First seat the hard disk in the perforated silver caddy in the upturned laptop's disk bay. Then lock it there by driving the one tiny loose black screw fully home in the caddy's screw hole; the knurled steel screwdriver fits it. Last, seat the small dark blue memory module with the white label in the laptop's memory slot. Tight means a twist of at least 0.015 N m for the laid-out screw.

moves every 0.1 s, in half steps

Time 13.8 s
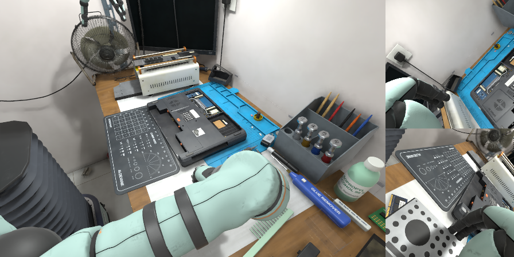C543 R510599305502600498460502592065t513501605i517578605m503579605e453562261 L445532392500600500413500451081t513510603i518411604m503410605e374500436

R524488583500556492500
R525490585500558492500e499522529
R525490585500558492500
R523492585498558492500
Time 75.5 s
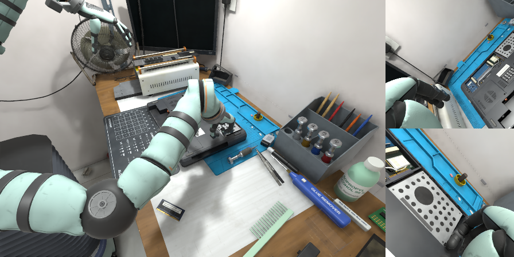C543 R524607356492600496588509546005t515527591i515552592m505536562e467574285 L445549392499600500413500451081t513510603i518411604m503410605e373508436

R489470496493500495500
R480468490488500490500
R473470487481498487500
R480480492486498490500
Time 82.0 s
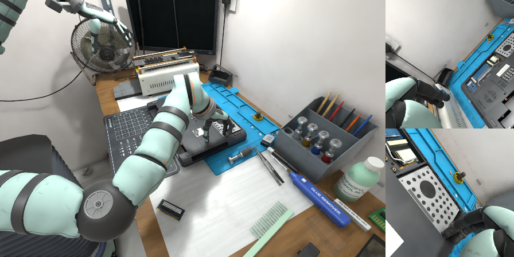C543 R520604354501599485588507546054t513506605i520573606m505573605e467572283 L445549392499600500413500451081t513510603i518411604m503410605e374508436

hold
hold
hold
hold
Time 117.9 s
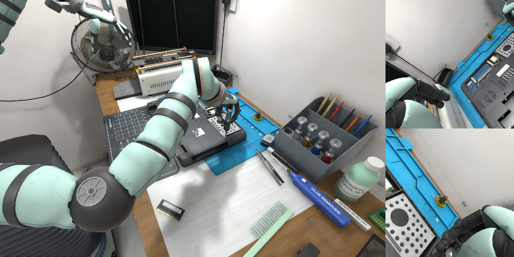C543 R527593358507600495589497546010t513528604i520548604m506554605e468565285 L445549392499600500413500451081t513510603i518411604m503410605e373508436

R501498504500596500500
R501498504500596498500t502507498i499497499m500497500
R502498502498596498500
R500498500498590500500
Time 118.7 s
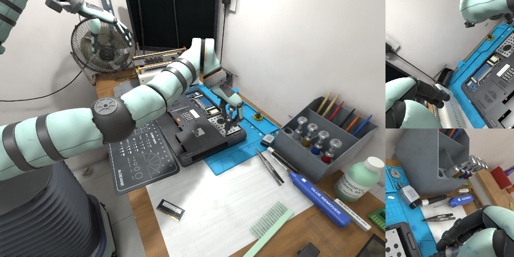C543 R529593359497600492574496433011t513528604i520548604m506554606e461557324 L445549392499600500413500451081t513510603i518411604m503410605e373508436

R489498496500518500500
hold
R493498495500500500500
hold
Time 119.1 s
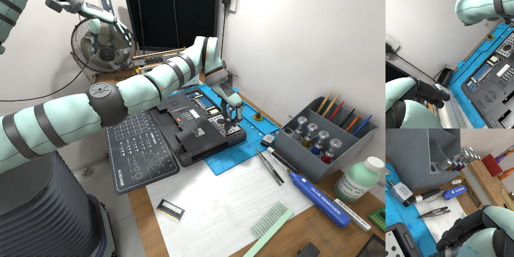C543 R529593359497600492568496427011t513528604i520548605m506554606e457555330 L445549392499600500413500451081t513510603i518411604m503410605e373508436

hold
hold
R491492494
R490488492500496500500
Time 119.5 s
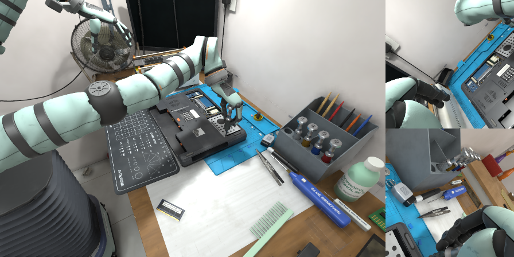C543 R529592359497600492568496427011t513528604i520548605m506554606e457555330 L445549392499600500413500451081t513510603i518411604m503410605e373508436

R491488494500478500500
R491490496500458500500
R491490494500448500500
R491490496500438502500e527512419
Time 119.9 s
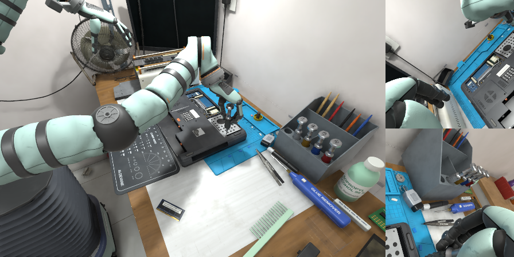C543 R528591359500600491585495448011t514528604i520548605m506554606e465559314 L445549392499600500413500451081t513510603i518411604m503410605e373508436

R492494500500420502500e522512412
R492496500500406502500e515520408
R491494498502400502500e510518413
R493496497502400502500
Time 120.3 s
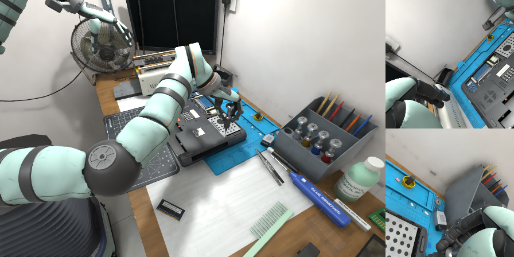C543 R527591359505600492599496513011t514528604i520548605m506554606e468562293 L445549392500600500413500451081t513510603i518411604m503410605e373508436

R496496499502400500500t502507498m500496498
R496496499502398500500
R495494497500398500500
R497494496502400502500
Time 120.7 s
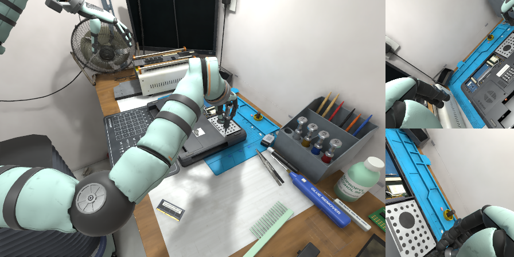C543 R527590358509600497562497578010t515528604i520548605m506553605e468566283 L445549392499600500413500451081t513510603i518411604m503410605e373508436

R498496498502400502500
R498496500502416500500
R496496501502454500500
hold
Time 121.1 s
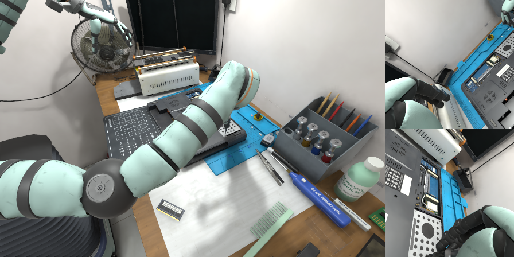C543 R527591358508600503509496600010t515528604i520548605m506553605e468567290 L445549392499600500413499451081t513510603i518411604m503410605e373508436

Rt500507498i499497499
hold
hold
hold
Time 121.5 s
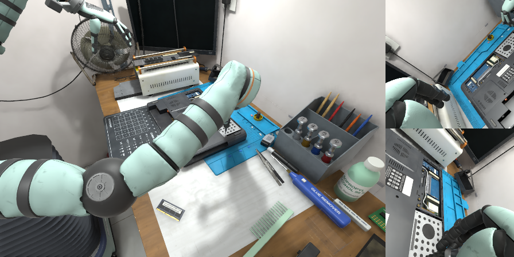C543 R527591358508600503508496600011t515528604i520548605m506553605e468567290 L445549392499600500413500451081t513510603i518411604m503410605e373508436

R498494502
R501494504
hold
R498496500
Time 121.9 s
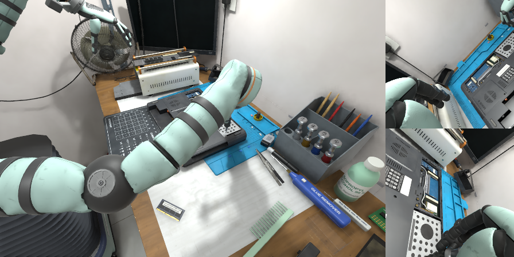C543 R527590359508600503509496600011t515528604i520548605m506553605e468566291 L445549392499600500413500451081t513510603i518411604m503410605e373508436

hold
Rt499507498
R496498499
R495502493
R494508489502500500500
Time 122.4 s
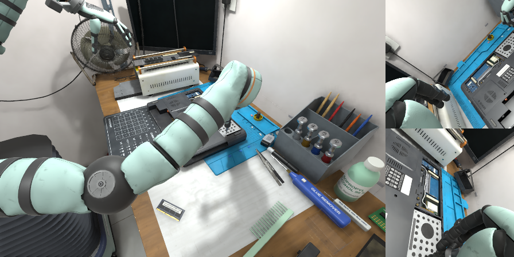C543 R527591358508600503509496600011t514528604i520548605m506554605e468567290 L445549392499600500413500451081t513510603i518411604m503410605e373508436

R495510493
R496506499500502502500
R496502501500510502500
R496500501500526500500
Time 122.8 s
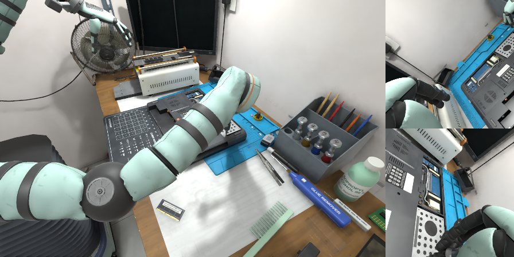C543 R527593358508600504512495599010t513528604i520548605m506554605e468568288 L445549392499600500413500451081t513510603i518411604m503410605e373508436

R496500501498558500500
R496500503498584500500
R497500505500594500500
R497500505502596500500
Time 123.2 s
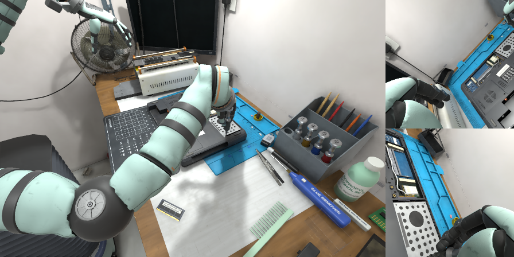C543 R527593358508600498563496578010t513528604i520548605m506554605e468567282 L445549392499600500413500451081t513510603i518411604m503410605e373508436

R499500504500596498500
R501500504500596498500
R503500504500598500500
R503500504500598500500
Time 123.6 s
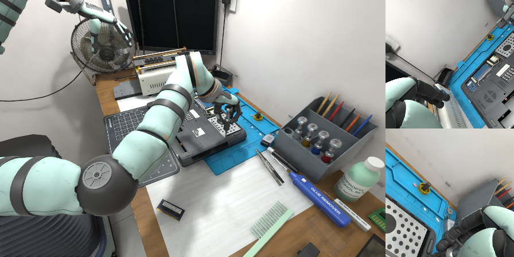C543 R527593359504600494599497515010t513528604i520548604m506554605e468564291 L445549392499600500413500451081t513510603i518411604m503410605e374508436

R503500504498596498500
R502500500498594498500
R500498498498580498500t502507499m499496499
R500498500498566498500
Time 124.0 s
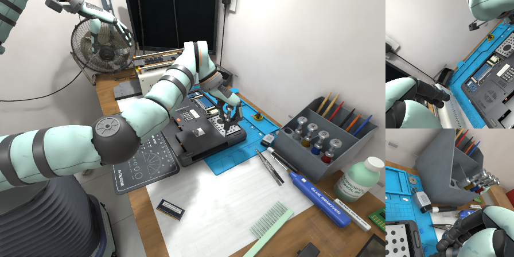C543 R528593359499600492586497450010t513528604i520548604m506554605e465560312 L445549392499600500413500451081t513510603i518411604m503410605e374508436

R500500498498560498500
R495498497498538498500
hold
R493500495500502498500
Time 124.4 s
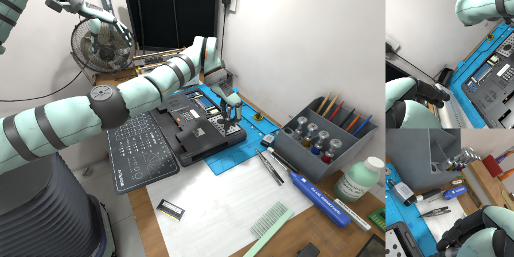C543 R529593359497600492569496427010t513528605i520548605m505554605e458556328 L445549393499600500413500451081t513510603i518411604m503410605e373508436

hold
hold
R495494495
R495488493500496500500
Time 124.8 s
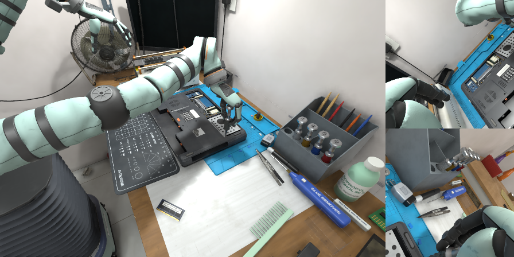C543 R529593359497600492569496427010t514528605i520548605m505554605e458556328 L445549392499600500413500451081t513510603i518411604m503410605e373508436

R493486495500474500500
R489488496500448500500
R489490494500436500500
R491492496502422500500e526514405
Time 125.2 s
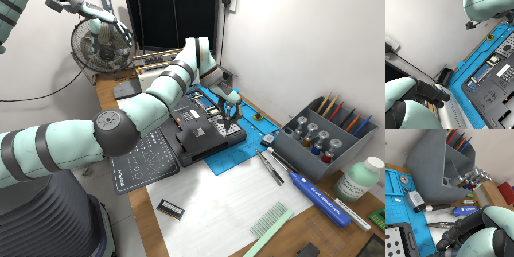C543 R528591359501600491588495454010t514528605i520548605m505554605e466560311 L445549392500600500413500451081t513510603i518411604m503410605e373508436

R492496500502408502500
R492496500500402502500
R491496498500400500500
R493496497500398500500
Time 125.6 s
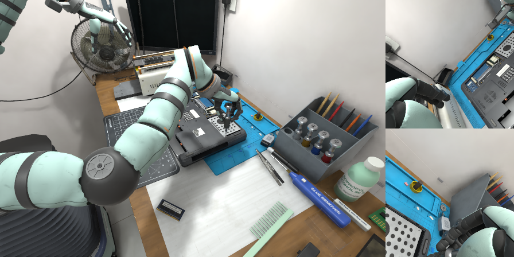C543 R527591359506600493597495524010t514528605i520548605m505554605e468564290 L445549392499600500413500451081t513510603i518411604m503410605e373508436

R495496497500398502500
R495496497502400502500
R495494497502400500500t499507498i500498500
R498494498502400500500
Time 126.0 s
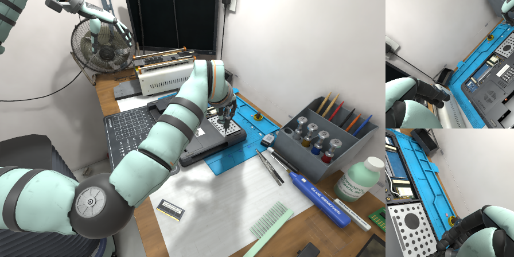C543 R526591358509600499553496585010t514528605i520548605m505554605e468567283 L445549392499600500413500451081t513510603i518411604m503410605e373508436

R498496498502404502500
R496496501502438500500
R496496501502478500500
hold
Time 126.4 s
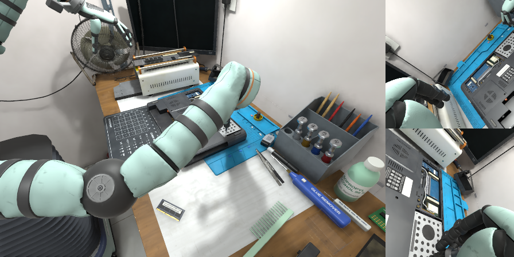C543 R526591358508600504508495600010t513528605i520548605m505554605e468567290 L445549392499600500413499451081t513510603i518411604m503410605e373508436

hold
R498502498498502502500
R499508496499502506500
R499510496
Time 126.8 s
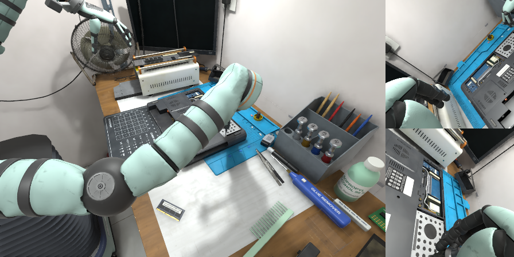C543 R527592358505600504509496600010t513528605i520548605m505554605e468567291 L445549392499600500413500451081t513510603i518411604m503410605e373508436

R498506498500502502500
R498502498500510500500
R498502498500524500500
R498502500498554500500
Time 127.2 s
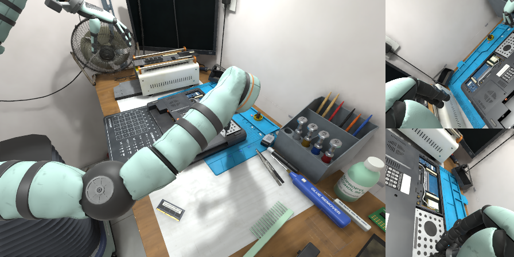C543 R527593358505600504518495598010t513528605i520548605m505554605e468568288 L445549392499600500413500451081t513510603i518411604m503410605e373508436

R496500503498582500500
R496500503500594500500
R496502503502596498500
R497502505502596498500
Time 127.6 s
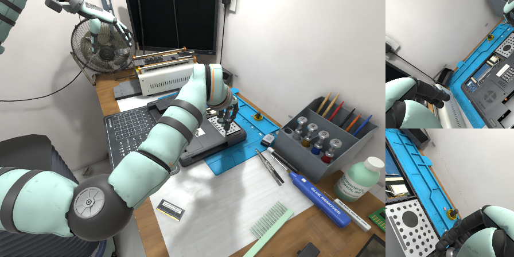C543 R527593358506600499575496566010t513528604i520548605m505554605e468566282 L445549392499600500413500451081t513510603i518411604m503410605e373508436

R501500504500596498500
R503500504500598498500
R503500504500598498500
R502500502500598498500
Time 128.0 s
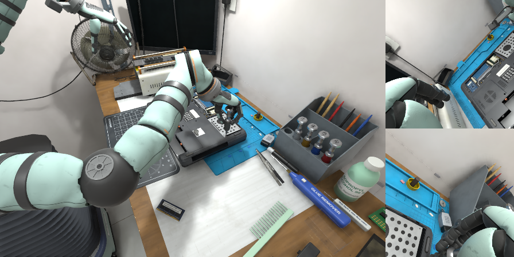C543 R527593359504600496600496498010t513529604i520548605m505554605e468563294 L445549392499600500413500451081t513510603i518411604m503410605e374508436

R500500502500596498500
R500500500498590498500
R502500500498584498500
R498500498498560498500
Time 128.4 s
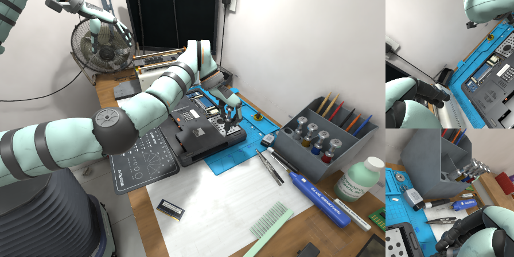C543 R529593359500600494576496435010t513529604i520548605m505554605e463559318 L445549392499600500413500451081t513510603i518411604m503410605e373508436

R493498497497526496500
Rt502507498i499498499
hold
hold
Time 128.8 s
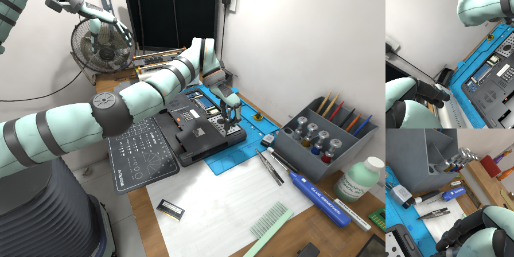C543 R529593359501600493568494427010t513529604i520548605m505554605e460557324 L445549392499600500413500451081t513510603i518411604m503410605e373508436

R493496497
R493490495
R495486497500478500500
R493486497500444502500e535514416
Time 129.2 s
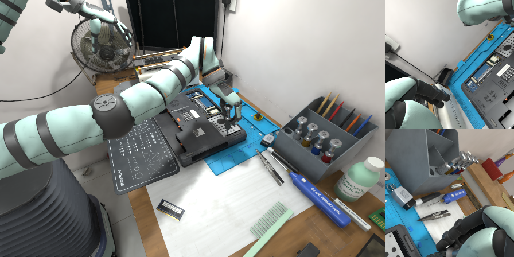C543 R529592359501600493573494432010t514529604i520548605m505554605e462558321 L445549393499600500413499451081t513510603i518411604m503410605e373508436

R489488496500422502500e534518394
R489494496500408502500e527518395
R491494498502402502500t499506498i499497499
R491496498500400502500
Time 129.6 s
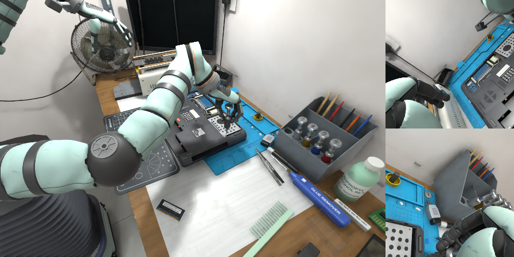C543 R527591359504600495600495492010t514529604i520548605m505554605e468562297 L445549392500600500413500451081t513510603i518411604m503410605e373508436

R493494497500400502500
R493496497502400502500
R495496497502398502500
R497496496502400500500
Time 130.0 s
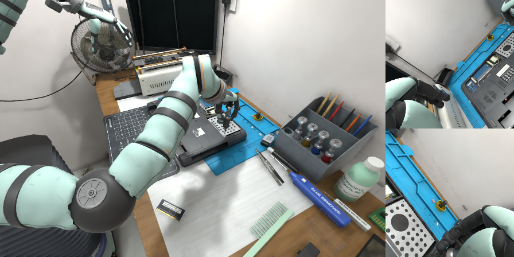C543 R526591359505600498577497564010t513529604i519548605m505554605e468565283 L445549392499600500413500451081t513510603i518411604m503410605e373508436

R497494496502400500500
R497496496500400502500
R498496500502412502500
R496496501502450500500
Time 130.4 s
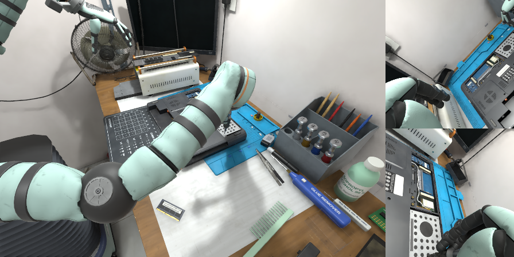C543 R526591358504600503515496599010t513528604i519548605m505554605e468567290 L445549392499600500413500451081t513510603i518411604m503410605e373508436

hold
hold
hold
R499500494499494496500
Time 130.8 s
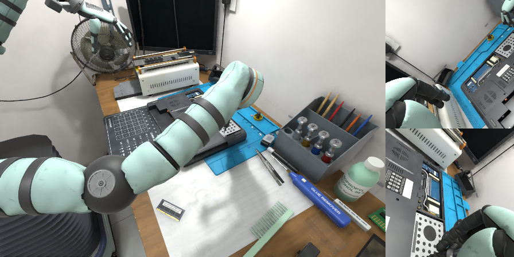C543 R526591358504600504509496600010t513528604i519548605m505554605e468566291 L445549392499600500413500451081t513510603i518411604m503410605e373508436

R500504492498486492500
R499504494499490494500
R496502499
R496502499
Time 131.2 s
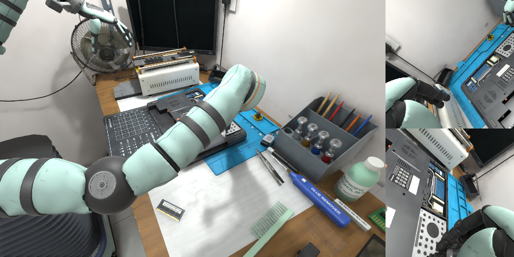C543 R527592357508600504502496600010t513528604i519548605m505554605e468567291 L445549392499600500413500451081t513510603i518411604m503410605e373508436

R496504499500502500500
R496502501500510500500
R496500501500524500500
R496500503498560500500
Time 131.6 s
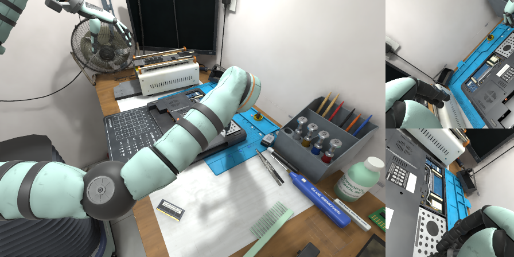C543 R527593357508600503511496599010t513529604i519548605m505554605e468568288 L445549392499600500413500451081t513510603i518411604m503410605e373508436

R496500503498594500500
R495500505500608498500
R497500507502610498500
R500500508502610500500
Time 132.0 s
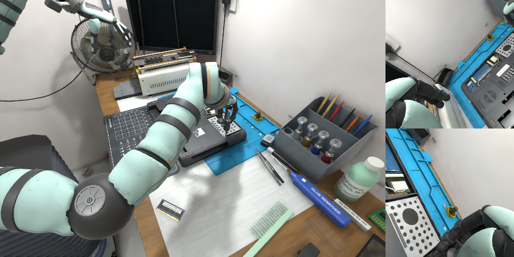C543 R526593358507600496577497564010t512528604i519548605m505554605e468566283 L445549392499600500413500451081t513510603i518411604m503410605e373508436

R501500506500612500500
R503500506500612498500
R505500503498612498500
R504498501498606498500
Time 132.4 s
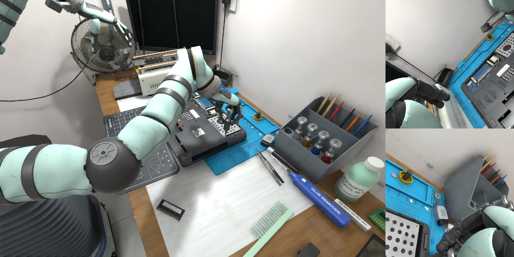C543 R528593359501600492599498484010t512528604i519547605m505554605e468562301 L445549392499600500413500451081t513510603i518411604m503410605e374508436

R502498502498598498500
R498498500498568498500
R493498497497528496500
hold
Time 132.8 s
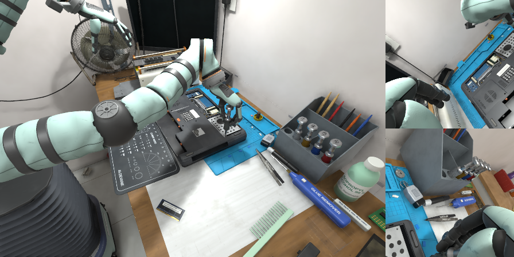C543 R528593359497600492579497439010t512528604i519548605m505554605e463559319 L445549393499600500413499451081t513510603i518411604m503410605e374508436

hold
R495494497500500500500
R495488497500494500500
R493484497500460500500
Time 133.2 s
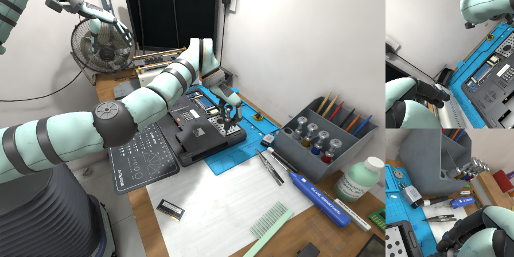C543 R528592359498600491580496440010t512528604i519548605m505554605e463559318 L445549392499600500413499451081t513510603i518411604m503410605e373508436

R491484498500424500500
R489490496500408500500e521514398
R489494496500404502500e512514406
R491496498502402502500t502507498i500498499e506516417
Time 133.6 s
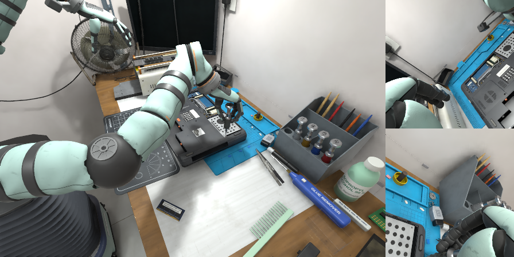C543 R527591359504600491600497501010t512528604i519548605m505554605e468562296 L445549392500600500413500451081t513510603i518411604m503410605e373508436

R494498499502402502500
R495496497500404500500
R495494495502404500500
R495494495502404502500
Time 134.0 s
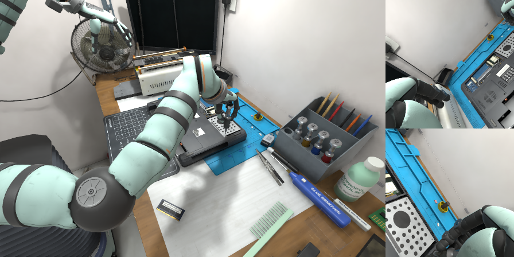C543 R526591359508600496573497568010t514529604i520548605m505554605e468565283 L445549392499600500413500451081t513510603i518411604m503410605e373508436

R497496496502404502500
R499496496502404500500
R498496498502410500500
R496496501502444500500
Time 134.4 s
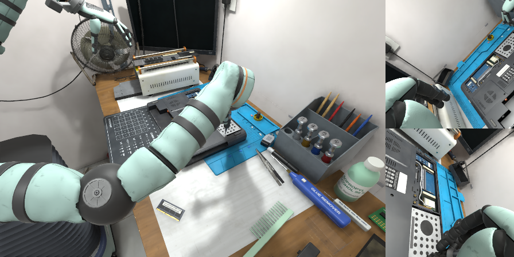C543 R527591358508600503510496599010t514529604i520548605m505554605e468567289 L445549392499600500413500451081t513510603i518411604m503410605e373508436

R494496501
hold
Rt499507498
R498496498500500500500
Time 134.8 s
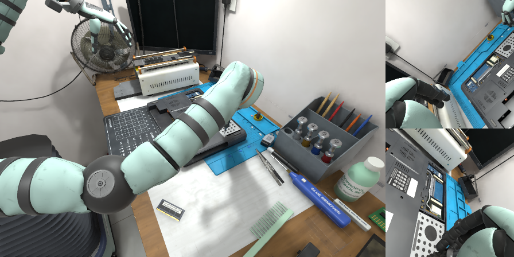C543 R526591358508600504502496600010t514529604i520548605m505554605e468566291 L445549392499600500413500451081t513510603i518411604m503410605e373508436

hold
R498498498
R499502496498500500500
R501504494
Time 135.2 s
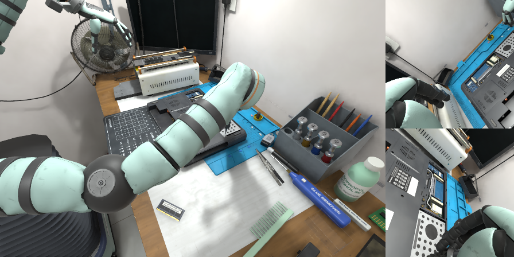C543 R527592357508600503502496600010t513529604i520548605m505554605e468566291 L445549392499600500413500451081t513510603i518411604m503410605e373508436

R497502496
R496502499
R496504501
R496504501500506498500
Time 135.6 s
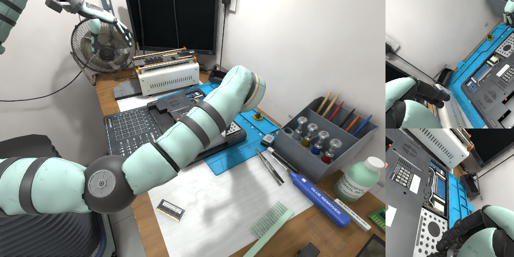C543 R527593357507600503502497600010t513529604i520548605m505554605e468567291 L445549392499600500413500451081t513510603i518411604m503410605e373508436

R496500499500514498500
R498500500500540500500
R498500502498580500500
R496500503498604500500
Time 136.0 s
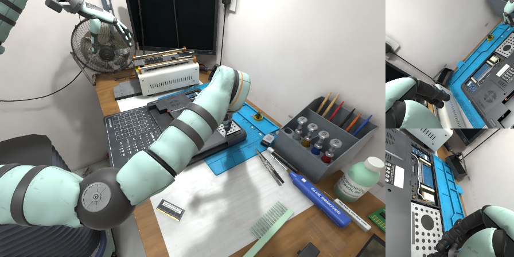C543 R527593357508600499535498594010t512529604i520548604m505554605e468568284 L445549392499600500413500451081t513510603i518411604m503410605e373508436

R495500507502610500500
R497500507502610500500
R499500506500610498500
R501500506500612498500
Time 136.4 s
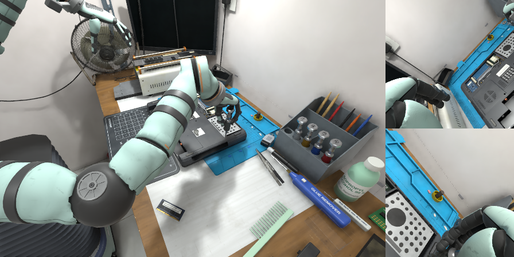C543 R527593358505600494593498536010t512529604i520548604m505554605e468564287 L445549392499600500413500451081t513510603i518411604m503410605e374508436

R503500504500612498500
R502500502498610498500
R502498502498606498500
R500498502498586498500t502506498i500499500m500495498
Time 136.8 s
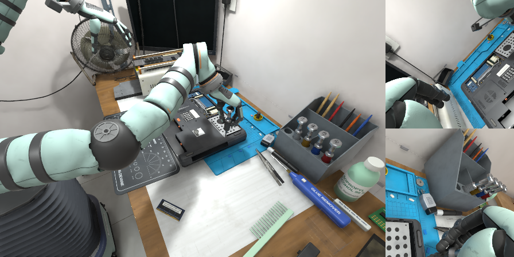C543 R528593359498600492589498455010t512529604i520548604m505555605e466560310 L445549392499600500413500451081t513510603i518411604m503410605e374508436

R496498499498546498500
hold
hold
hold
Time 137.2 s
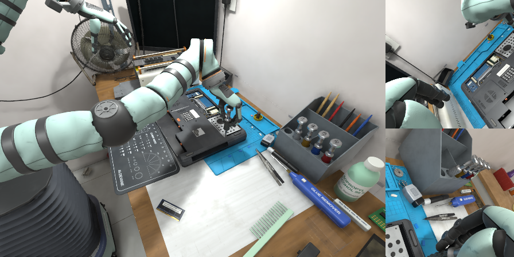C543 R528593359497600492579497438010t513529604i520548605m505554605e463558318 L445549392499600500413500451081t513510603i518411604m503410605e373508436

R495494497
R495488497500494500500
R493484497500460500500
R491484498500422500500
